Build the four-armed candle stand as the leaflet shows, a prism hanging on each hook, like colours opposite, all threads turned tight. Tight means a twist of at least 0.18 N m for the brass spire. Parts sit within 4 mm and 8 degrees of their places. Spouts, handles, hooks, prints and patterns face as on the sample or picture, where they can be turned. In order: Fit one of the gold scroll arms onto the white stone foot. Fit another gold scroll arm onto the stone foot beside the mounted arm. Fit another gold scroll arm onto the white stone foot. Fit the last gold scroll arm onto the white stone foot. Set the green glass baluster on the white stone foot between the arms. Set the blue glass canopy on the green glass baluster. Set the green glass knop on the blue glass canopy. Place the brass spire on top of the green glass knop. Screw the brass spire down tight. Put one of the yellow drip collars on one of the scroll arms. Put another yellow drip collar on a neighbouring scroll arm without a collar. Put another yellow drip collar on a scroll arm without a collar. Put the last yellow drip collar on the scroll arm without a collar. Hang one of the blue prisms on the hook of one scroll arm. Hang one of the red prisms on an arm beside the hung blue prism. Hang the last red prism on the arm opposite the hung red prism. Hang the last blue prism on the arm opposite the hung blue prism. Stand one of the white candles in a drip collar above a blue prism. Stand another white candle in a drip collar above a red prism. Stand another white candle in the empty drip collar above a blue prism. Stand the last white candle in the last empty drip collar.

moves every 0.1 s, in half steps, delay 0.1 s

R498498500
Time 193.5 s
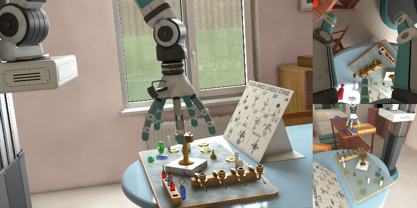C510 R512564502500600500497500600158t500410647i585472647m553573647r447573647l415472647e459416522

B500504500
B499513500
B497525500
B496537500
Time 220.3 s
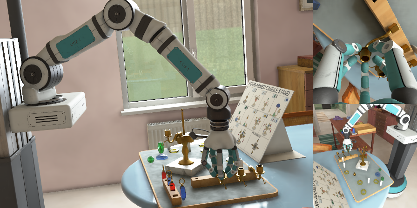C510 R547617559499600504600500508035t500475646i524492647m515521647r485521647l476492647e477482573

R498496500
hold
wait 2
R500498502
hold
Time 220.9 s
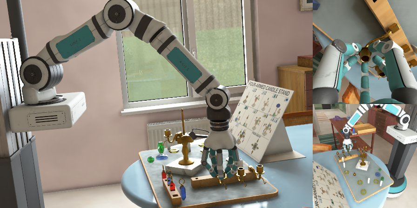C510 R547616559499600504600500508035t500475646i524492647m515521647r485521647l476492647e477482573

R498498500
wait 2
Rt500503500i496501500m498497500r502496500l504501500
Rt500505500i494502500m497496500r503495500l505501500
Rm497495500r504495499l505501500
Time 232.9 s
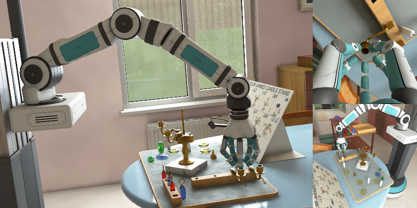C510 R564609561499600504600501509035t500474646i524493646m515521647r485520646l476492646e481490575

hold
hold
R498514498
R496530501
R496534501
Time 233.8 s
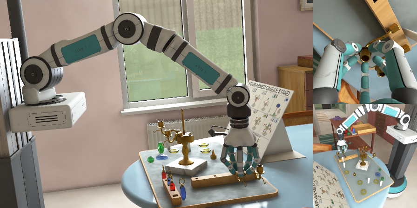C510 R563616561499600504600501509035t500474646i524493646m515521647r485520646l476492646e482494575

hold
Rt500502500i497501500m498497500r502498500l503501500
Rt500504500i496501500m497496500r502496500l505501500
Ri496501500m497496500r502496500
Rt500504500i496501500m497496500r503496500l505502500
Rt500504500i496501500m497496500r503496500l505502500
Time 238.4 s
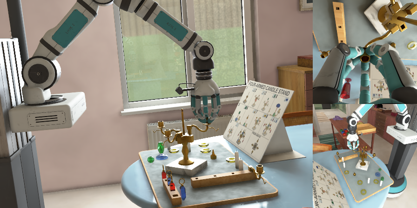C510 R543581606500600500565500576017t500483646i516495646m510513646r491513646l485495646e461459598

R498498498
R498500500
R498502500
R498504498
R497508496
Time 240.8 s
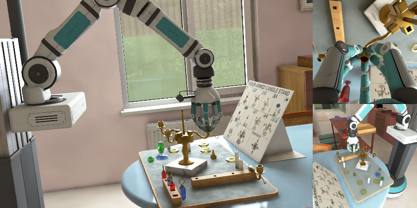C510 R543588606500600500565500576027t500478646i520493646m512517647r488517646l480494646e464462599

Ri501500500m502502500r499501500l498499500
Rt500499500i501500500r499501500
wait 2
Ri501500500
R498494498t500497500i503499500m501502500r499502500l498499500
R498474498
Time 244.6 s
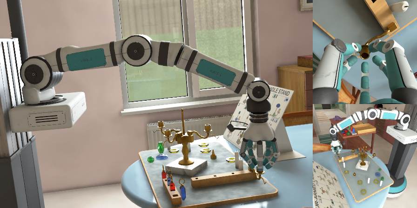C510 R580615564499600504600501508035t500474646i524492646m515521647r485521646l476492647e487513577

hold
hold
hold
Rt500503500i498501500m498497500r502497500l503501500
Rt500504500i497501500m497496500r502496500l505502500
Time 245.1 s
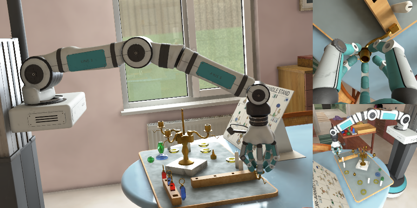C510 R580617564499600504600500508034t500475646i524492646m515520647r486520646l476492647e487513577

Rt500504500m497496500r503496500
Rt500504500i496501500m497496500r503496500l505502500
Rt500504500m497496500r503496500l505502500
Rt500504500i496501500m497496500r503496500l505502500
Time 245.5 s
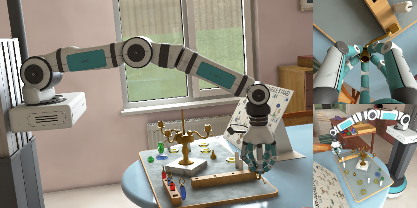C510 R580617564499600504600500508024t500480646i521493646m511516647r488516647l481494647e487513577

Rt500504501i496501501m497495500r503496500l505502500
Rt500502500i496501500m500499499r500500499l501500499
Rt500499500i495502500r500500499l500500499
Rt500504498i497501498m496495497r503496498l506502497
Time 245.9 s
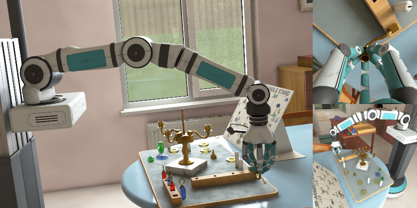C510 R580617564499600504600501508020t500482647i516495647m511514647r489515647l483495647e487513577

Rt500508497i493502496m493490495r507491496l512504495
Rt500510496i490503494m491488494r508488494l514505493
R498488498
R498470500
R500452502500498500500t500509495i489504494m491489492r507489493l514504493
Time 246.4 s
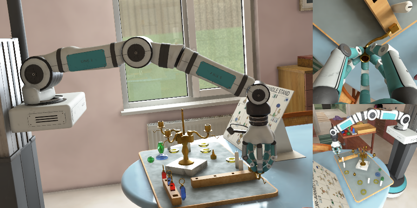C510 R580616564499600504600501508017t500483647i516495646m510513648r491513647l484495647e487513577

R501440506500496500500t500510494i488504493m490487491r508488492l515505492
R501442518500490500500t500511494i486505492m489486490r509487491l517505491
R502446536500482498500t500512494r509486491l517506490
R494456554500472498500
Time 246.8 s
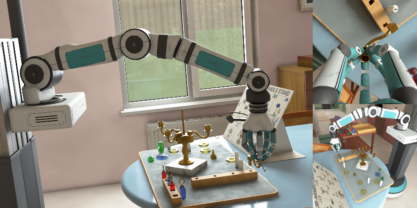C510 R580605566499600504599500512017t500483647i516495646m510513647r491513647l485495647e486506578

R482466566500458498500
R472476575500446498500
R462482579500438498500
R459486582500436498500
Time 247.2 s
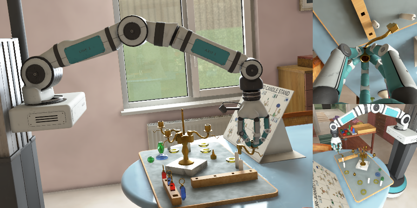C510 R577598580500600503591499541017t500483647i516495646m510513647r491513647l485495647e484494585

R461486581500434498500
R461482583500434500500
R461480587500436500500
R461476587500436498500
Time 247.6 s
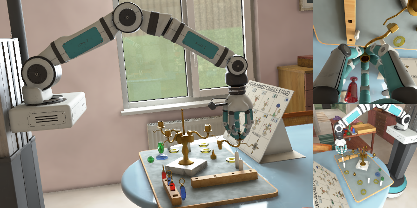C510 R568594600500600502555498584017t500484647i516495646m510513647r491513647l485495647e478481597

R461470581500434498500
R460464577500434500500
R459460573500434500500
R457458570500434500500
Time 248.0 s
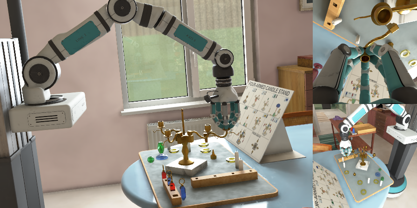C510 R560588619500600501508499600017t500484647i516495646m510513647r491513647l485495647e472473605

R452458567500436500500
R447460561500436500500
R443464558500434500500
R442474552500438500500
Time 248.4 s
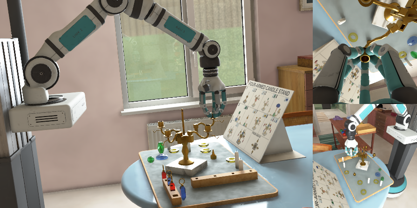C510 R551581632500600501465499594017t500484647i516495646m510513647r491513647l485495647e466466609

R445486545500444500500
R454500532500454500500
R468512517500468500500
R481514507500480502500
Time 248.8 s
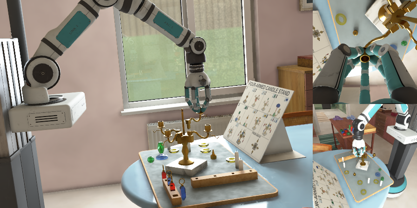C510 R539579643500600500427500569017t500484647i516495646m510513647r491513647l485495647e458460613

R492506501
hold
hold
hold
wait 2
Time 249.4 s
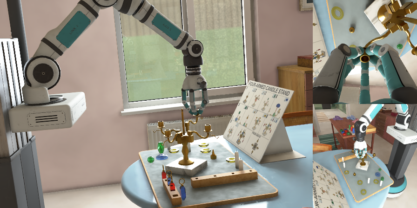C510 R538580644499600500423499564017t500484647i516495646m510513647r491513647l485495647e458460614

R497498496
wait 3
R497500496500500498500
R495502497499500496500m488487490l517505490
hold
R498498498500500498500
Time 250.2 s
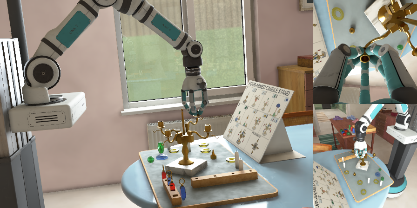C510 R537581643501600500423501564017t500484647i516495646m509513647r491513647l485495647e458460614

hold
hold
R500498498
R499500496
R499502496
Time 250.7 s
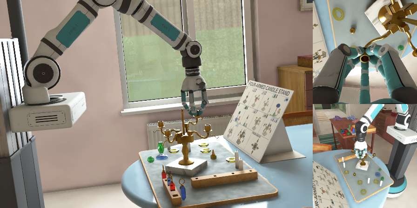C510 R537581643502600500423501564017t500484647i516495646m509513647r491513647l485495647e458460614

R498506498
R498508498
R498512498
R500514498
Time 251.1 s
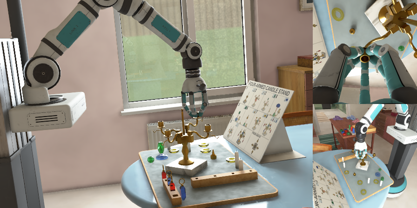C510 R537583643502600500423501564017t500484647i516495646m509513647r491513647l485495647e459461614

R500514498
R498512498
R498512500
hold
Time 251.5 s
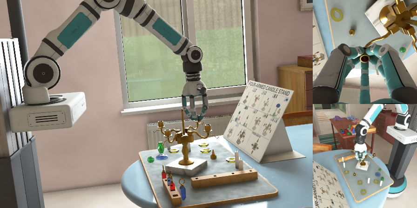C510 R538587643501600500423501564017t500484647i516495646m509513647r490513647l485495647e461463615

R498500498
hold
Ri486503492m489486490l517506490
Rt500509495i490502494m492489493r507489493l513505493
Rt500503498i496501498m497496498r502496498l504502498
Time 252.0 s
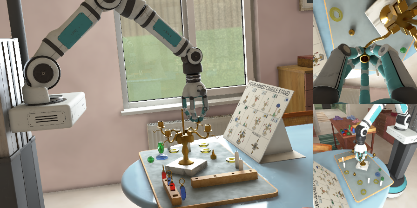C510 R538588644502600500423501564017t500483647i515495646m509513647r490513647l484495647e461463615

Rt500499500i501500500m500501500r500501500l500499500
hold
Ri501500500m500501500r500501500l500500499
Rt500499500i501500500m501501500
Rt500497499i503499499m502502499r499502499l498499499
Rt500493499i506498500m505506499r496505499l494498499
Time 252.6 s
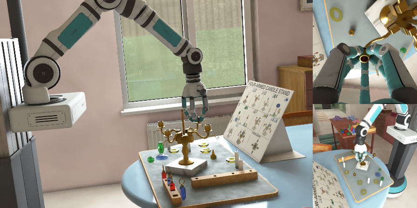C510 R538588644502600500423501564021t500481647i517494646m510515648r489515648l482494648e461463615

Rt500496499i505499500m504505499l494498499
Rt500498500i503499501m502503500r498503500l497499499
Rl499500500
hold
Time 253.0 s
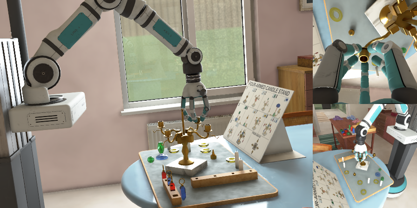C510 R538588643502600500423501564032t500476646i523492647m514520647r486519647l477493646e461463615

Rl501500500
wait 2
R498476498t500496500i503499500m502503500r498503500l496499500
R496456499t500495500i504499500m503503500r497504500
R489456506500502500500
R479470518500504500500
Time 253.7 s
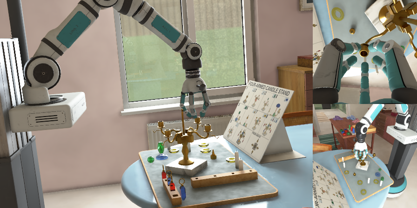C510 R537581644502600500424501565040t500472646i526492647m516522647r484522647l474492646e458460614

R467484532500506500500
R454498542500508500500
R447518549500510502500
R444536552500510502500
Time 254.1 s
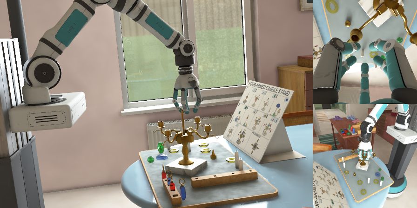C510 R528581653501600500428501569041t500471646i526491647m517522647r483523647l474492646e453457618

R444550554500510500500
R444558552500510500500
R443564550502512502500
R445564549502512502500
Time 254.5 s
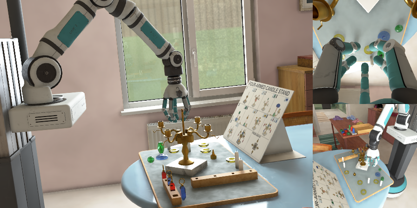C510 R517592664501600499433501574041t500471646i527491647m517522647r483523647l474492646e453459624

R444562552500512500500
R444562552500512500500
R445558549502510500500
R450552544502510500500
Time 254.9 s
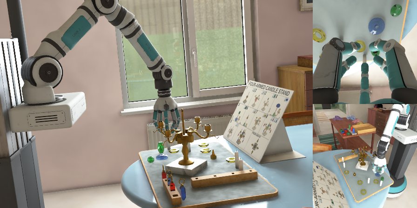C510 R504608677500600499441501580041t500471646i527491647m517522647r483523647l474492646e453467635

R457542537502510500500
R468532527
R482518515500504502500
hold
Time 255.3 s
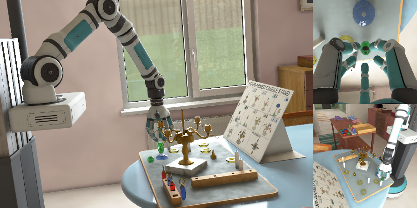C510 R498615684500600499444501583041t500471646i527491647m517522647r483523647l474492646e453471641

R500498498502500500500
hold
hold
R500520498
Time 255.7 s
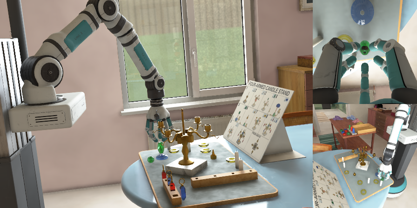C510 R498616684500600500445500583041t500471646i527491647m517522647r483523647l474492646e453471641

R500542498
R500546498
R500534498
R498516498
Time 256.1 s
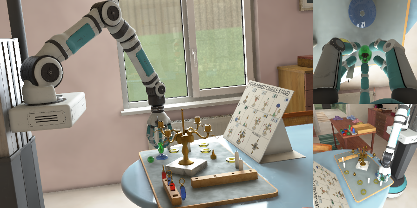C510 R498624684500600500445500583041t500471646i527491647m517522647r483523647l474492646e455476644

hold
R498498498
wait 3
Rt500503500i496501500m497497500r502497500l503501500
Rt500505500i495502500m497496500r503496500l504501500
